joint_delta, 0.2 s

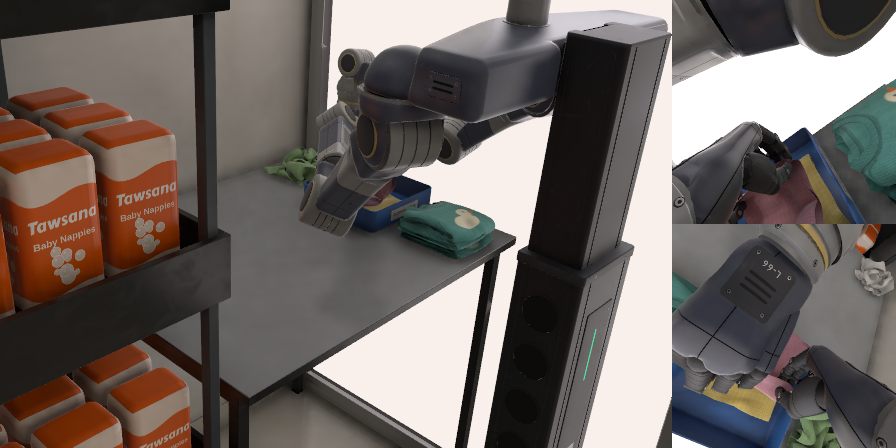R joints 14 57 -19 51 27 -105 -86, 585 -254 900, 0 -45 -89, 0 89 -45, 2, tips 17 44 121, 21 61 124, 4 62 124, -13 57 121, -27 60 109. L joints -23 49 -29 53 62 -58 -52, 476 -257 899, 1 -31 -95, -3 95 -31, 0, tips 15 -45 121, 21 -60 124, 4 -60 124, -13 -57 122, -27 -59 110. Torso joints 594. Base. Camera -556 1014 1560, 61 -66 -44, -71 -70 6

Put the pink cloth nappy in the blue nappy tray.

R518489498485497521474498t500513494i500490497m501496498r500500500l500500500 L467512506439511538476499t501491496i499509497m500502499r500500500l500500500 B500500500
